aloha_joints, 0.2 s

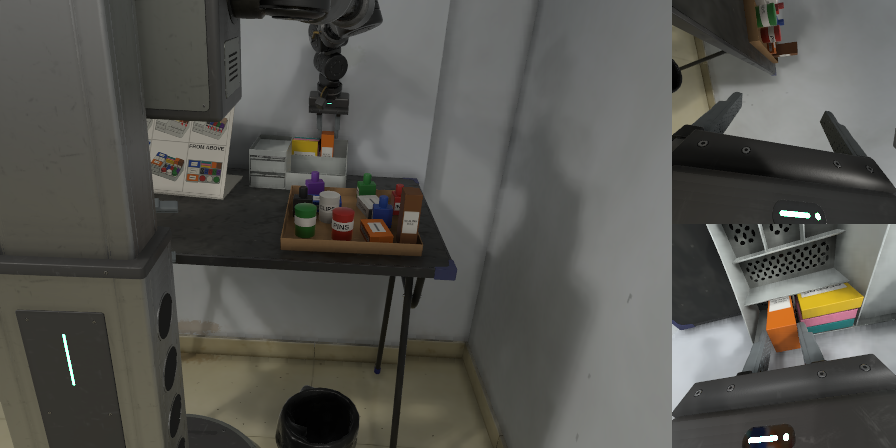R joints 86 21 -112 43 -58 7 120, 730 -333 857, 26 -2 -97, 5 100 -1, 37. L joints 9 28 -122 118 46 0 -114, 81 -57 826, 30 -95 -9, -30 -18 94, 110. Torso joints 745. Base. Camera -674 -302 1193, 91 -5 -41, -2 -100 6
[0.151, 0.496, -2.125, 2.060, 0.799, 0.006, -1.991, 1.00, 1.509, 0.365, -1.956, 0.752, -1.013, 0.115, 2.103, 0.33, 0.745, 0.000, 0.000, 0.000]

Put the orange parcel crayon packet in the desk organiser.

[0.151, 0.496, -2.126, 2.059, 0.799, 0.007, -1.990, 1.00, 1.501, 0.362, -1.954, 0.747, -1.007, 0.111, 2.102, 0.31, 0.745, 0.000, 0.000, 0.000]
